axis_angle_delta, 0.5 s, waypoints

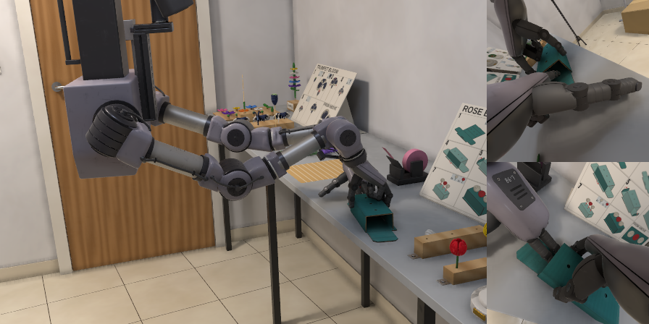R 684 -110 833, -20 2 -98, 97 12 -19, 74, tips 17 13 125, 26 105 124, 5 99 125, -11 41 63, -27 38 57. L 693 10 785, 9 0 -100, -17 99 -1, 96, tips 111 -8 76, 30 -144 96, 5 -157 98, -11 -38 59, -27 -36 54. Base. Camera 321 -1599 1419, 2 96 -28, 100 -4 -6

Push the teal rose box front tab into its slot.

right position: -0.2 0.0 -0.3; rotation: 0.89 0.40 -0.22 6.3; gripper: 5.9; thumb: 0.1 1.0 -0.1; index: 0.0 0.0 0.0; middle: 0.0 -0.8 0.0; ring: 0.0 0.0 0.0; little: 0.0 0.0 0.0
left position: -0.6 0.2 -0.5; rotation: 0.95 0.30 -0.01 1.9; thumb: 0.0 0.0 0.0; index: 0.0 -0.1 -0.1; middle: 0.0 0.4 0.5; ring: 0.0 0.0 0.0; little: 0.0 0.0 0.0
base: 0.0 0.0 0.0
